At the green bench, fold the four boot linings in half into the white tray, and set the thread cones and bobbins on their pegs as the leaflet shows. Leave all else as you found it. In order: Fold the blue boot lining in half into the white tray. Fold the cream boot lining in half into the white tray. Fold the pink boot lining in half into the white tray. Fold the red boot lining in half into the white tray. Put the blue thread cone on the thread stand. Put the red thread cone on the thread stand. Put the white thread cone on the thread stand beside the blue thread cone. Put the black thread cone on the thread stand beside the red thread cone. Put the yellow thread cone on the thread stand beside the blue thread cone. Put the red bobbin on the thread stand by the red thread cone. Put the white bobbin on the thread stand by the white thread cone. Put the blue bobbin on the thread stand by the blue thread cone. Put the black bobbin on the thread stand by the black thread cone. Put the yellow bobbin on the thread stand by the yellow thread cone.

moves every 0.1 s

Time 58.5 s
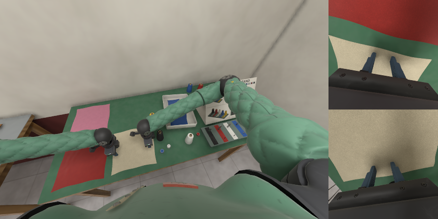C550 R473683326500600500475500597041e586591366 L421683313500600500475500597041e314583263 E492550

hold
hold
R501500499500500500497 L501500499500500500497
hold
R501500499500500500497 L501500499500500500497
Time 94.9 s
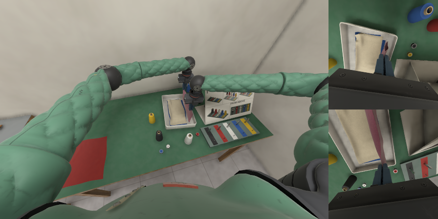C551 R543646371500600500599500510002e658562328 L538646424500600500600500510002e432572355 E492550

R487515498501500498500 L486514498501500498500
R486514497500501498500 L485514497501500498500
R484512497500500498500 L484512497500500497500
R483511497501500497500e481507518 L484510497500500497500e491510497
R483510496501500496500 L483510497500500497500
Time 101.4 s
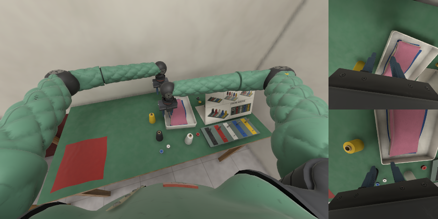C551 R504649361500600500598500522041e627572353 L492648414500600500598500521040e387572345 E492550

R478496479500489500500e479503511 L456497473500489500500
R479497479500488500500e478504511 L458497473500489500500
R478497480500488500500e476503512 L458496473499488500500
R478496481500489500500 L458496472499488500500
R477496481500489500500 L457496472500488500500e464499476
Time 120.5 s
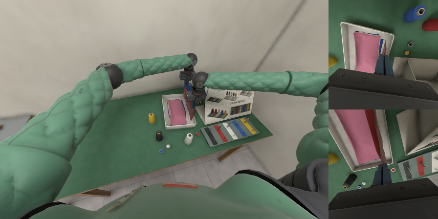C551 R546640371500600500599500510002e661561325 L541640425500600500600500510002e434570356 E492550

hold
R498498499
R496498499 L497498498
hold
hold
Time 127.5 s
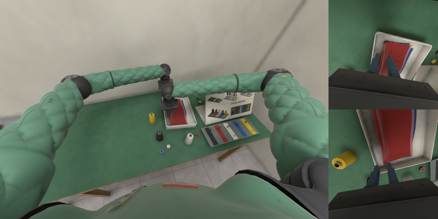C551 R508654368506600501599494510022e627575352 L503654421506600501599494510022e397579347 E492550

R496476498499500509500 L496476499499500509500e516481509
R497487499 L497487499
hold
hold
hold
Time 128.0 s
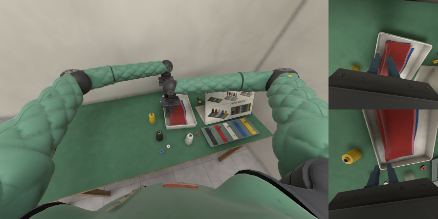C551 R507649368500600500599500510022e630573351 L502649421500600500600500510022e399573349 E492550

hold
hold
R500498498 L501498498
R501499498 L501498498
hold
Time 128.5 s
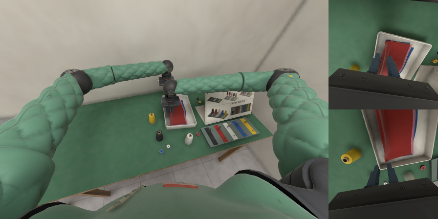C551 R508649367500600500599500510022e630573350 L503649420500600500600500510022e399573349 E492550

hold
hold
R502491497500500500540
R507482495500500500540
R512473493500500500540
R516467491500501500540
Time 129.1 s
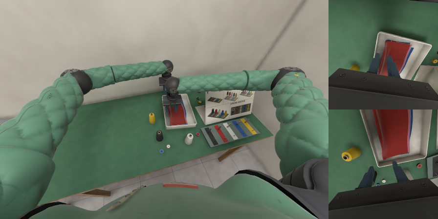C551 R510645366500600500599500510051e634570348 L503649420500600500600500510022e399573349 E492550

R521462490500504500540e521482488
R526459490500508500536e526478484
R529459489500511500500
R531462489500512499500
R534465488499513499500
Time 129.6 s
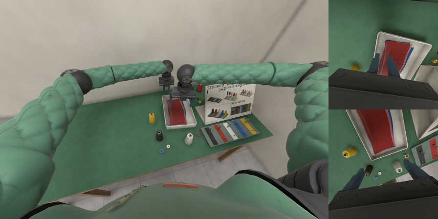C551 R525623361500600501600500495110e649559339 L503649420500600500600500510022e399573349 E492550

R536466488499515500500
R538469488500517500500
R540471489500517500500e533486463
R541475489500517499500e531488462
R541478488500518499500e529492460
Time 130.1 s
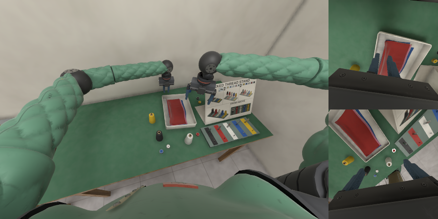C551 R546608356500600500594500466110e667551319 L503649421500600500600500510022e398573350 E492550

R543480489500518500500e530492455
R544481489499518500500
R543482489499518500500
R544482489500518499500
R543483488500517499500
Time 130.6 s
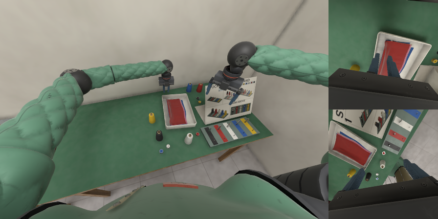C551 R570598350500600500577500436110e682547292 L502649421500600500600500510022e398573350 E492550

R544482489500517500500
R545482489500517500500
R545482489500516499500
R545482489500514499500
R545482489500513500500
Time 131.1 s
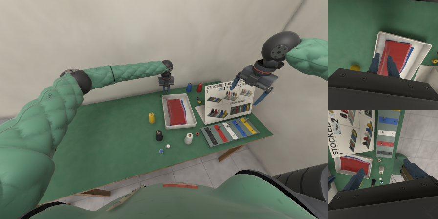C550 R595589345500600500555500416110e690546263 L502649421500600500600500510022e398573350 E492550

R539484490500510500500
R533486491500508499500
R523490493500505499500
R515492496500503500500
R507495498
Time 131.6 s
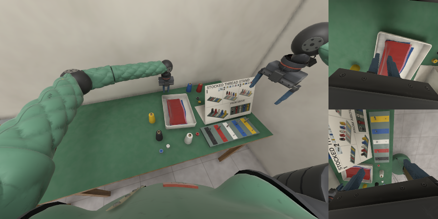C550 R611583342499600500543500410110e692546246 L502649422500600500600500510022e398573350 E492550

R502497498
hold
hold
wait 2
R498498499
R497498499
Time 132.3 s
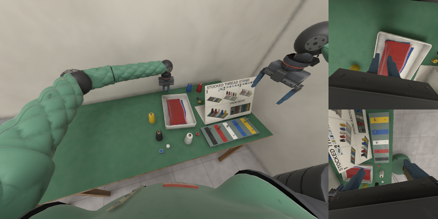C550 R612583342500600500543500410110e692546246 L502649421500600500600500510022e398573350 E492550

hold
hold
hold
L498498498
L496498498 B500499499
L494498499 B500498498
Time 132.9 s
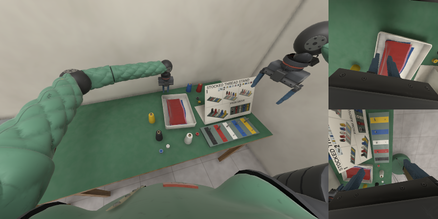C550 R611583341500600500543500410110e692546246 L501649421500600500600500510022e397573350 E492550

L493499499500499500500 B500497497
L490499499 B500495497
L487499498 B500494496
L485498498500499500500 B500493495
L483498497 B500493494
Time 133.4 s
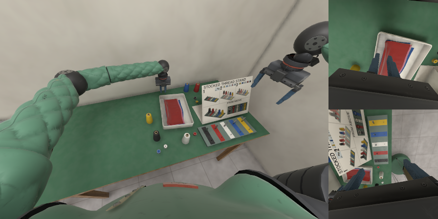C550 R611583342500600500543500410110e692546246 L495649421500600500599500511022e392574348 E492550

L481498497500499500500e492499497 B500492493
Re500503508 L477499497500498500500e491498497 B499490492
L476498498500498500500 B499489492
L476499497500498500500 B500488491
L475498496500498500500 B500488490
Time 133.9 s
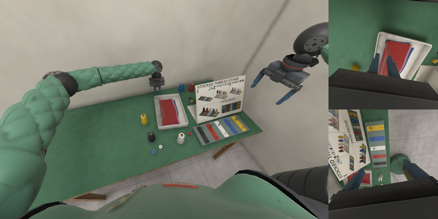C550 R612583342499600500543500410110e691547247 L484649420500600500599500515022e383573345 E492550

L472499496500498500500 B499487490
L469498496500498500500 B499486489
L468498495500498500500 B500486488
L468498494500498500500e482498491 B500486488
L466499494500497500500 B499484488
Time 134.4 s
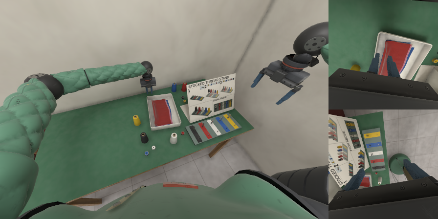C550 R612583342500600500543500410110e692547247 L467649418500600500598500518022e370572339 E492550

L466498495500497500500 B499484487
L465499493500497500500 B500483487
L465499492500498500500 B500483487
L463499493500498500500 B499483487
L462498493500497500500e481497487 B499483486
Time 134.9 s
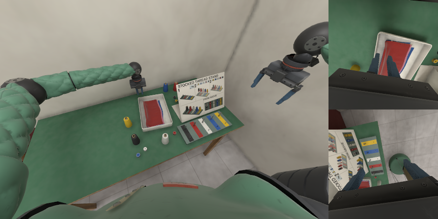C550 R612583342500600500543500410110e691547247 L449649415500600500597500523022e357571330 E492550

L463498491500497500500e482496487 B499483486
L464498491500497500500 B499483486
L463499491500497500500 B500482486
L464499491500498500500 B500482486
L464499491500498500500 B499483486
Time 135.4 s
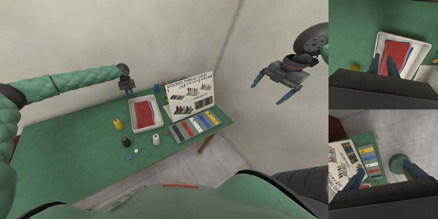C550 R612583342500600500543500410110e692547247 L430649411500600500596500528022e344570320 E492550

L465499490500497500500 B499484487
L465498490500497500500e485498485 B500484487
L466499490500498500500e487496487 B500484487
L468499491500498500500 B499484488
L469499490500497500500 B499485488
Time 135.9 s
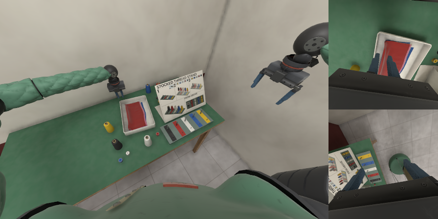C550 R612583342500600500543500410110e692547247 L412650407500600500595500533022e334568309 E492550

L470498490 B499485488
L471498490500498500500 B500486489
L474499490500498500500 B500487490
L474500491500498500500 B499488490
L477499492500498500500e493497491 B499489491
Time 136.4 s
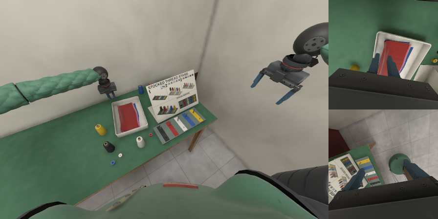C550 R612583342500600500543500410110e692547247 L398650402500600500593500536022e327567300 E492550

L478498491500498500500 B500489492
L481498492 B500490492
L482499493500499500500 B500491493
L485499494500499500500 B500493494
L486499494500499500500 B500494495
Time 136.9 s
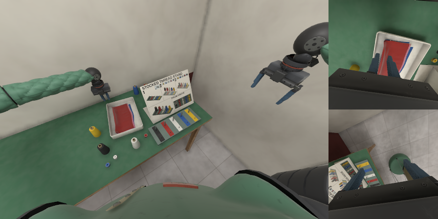C550 R612583342499600500543500410110e692547247 L388649399500600500592500538022e323566294 E492550

L488499495500499500500 B500495496
L491499496500499500500 B500495497
L493499497 B500496497
L496499497
L497499498
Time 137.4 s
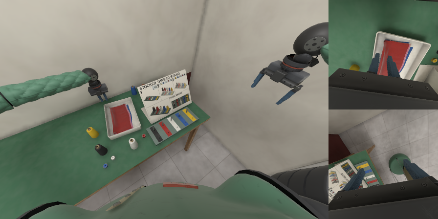C550 R612583342499600500543500410110e693547246 L385649398500600500592500539022e321566291 E492550

hold
hold
hold
hold
L503498503500497500540
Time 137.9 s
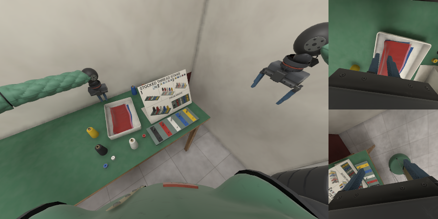C550 R612583342500600500543500410110e693547246 L385649398500600500592500540022e322566291 E492550

L507497507500493500540
L510497511500490500534
L512497513500487500500
L512497514500484500500
L512496514500483500500
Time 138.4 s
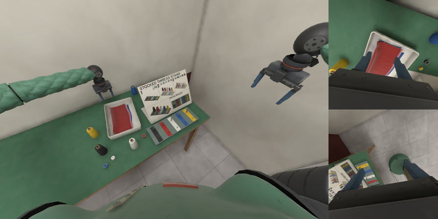C550 R612583342500600500543500410110e693547246 L391648405500600500580500560064e326567298 E492550

L511496512501483500500
L511497511501482500500
L511497511500481500500e513502517
L510497512500482500500e514502518
L510497511500482500500e513502516
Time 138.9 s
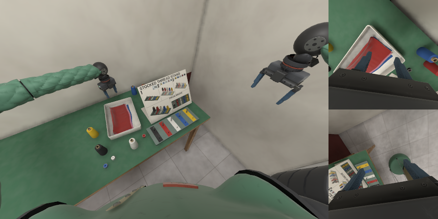C550 R612583342500600500543500410110e693547246 L397647411500600500558500581064e331568305 E492550

L509497510500482500500
L509496510500482500500
L509497511501482500500
L508497511501482500500
L509497510500482500500
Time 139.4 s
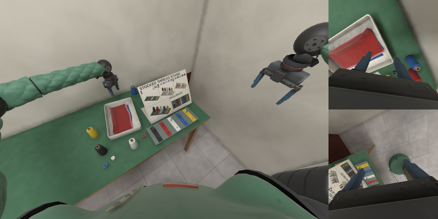C550 R612583342500600500543500410110e693547246 L402646418500600500525500597064e336569310 E492550

L510498510500482500500
L509498511500482500500
L509498511500483500500e515503515
L508498511500482500500e515501515
L509498511501482500500e516502516
